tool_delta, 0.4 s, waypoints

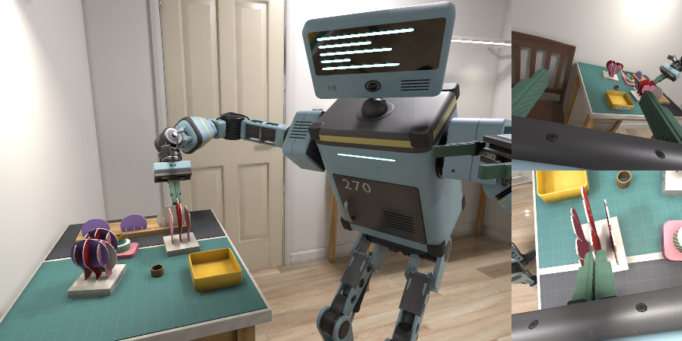R -241 273 903, 22 80 -56, -93 -1 -37, 1. L 330 88 497, -100 7 -2, -3 -10 99, 110. Base. Camera 1205, 0 20 98, 100 1 0

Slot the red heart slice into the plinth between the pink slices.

R497500503500500500499 B500500500
